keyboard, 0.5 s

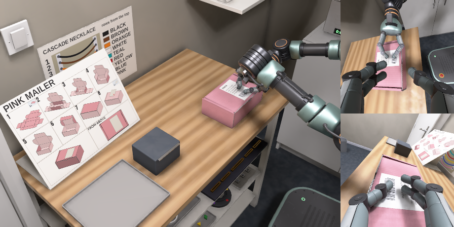R 271 836 1117, -72 33 -61, -70 -41 59, 14, tips 0 -17 145, 12 15 147, -12 15 146. L 269 723 1003, 18 75 64, 69 37 -62, 40, tips 0 29 146, 12 -28 147, -12 -28 146. Base. Camera 927, -1 65 76, 100 1 0

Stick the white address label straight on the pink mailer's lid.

R> d41 r70 w32 k1 e5 l10 z36 thumb 0 -10 -1 index 0 13 0 middle 0 13 0 L> x1
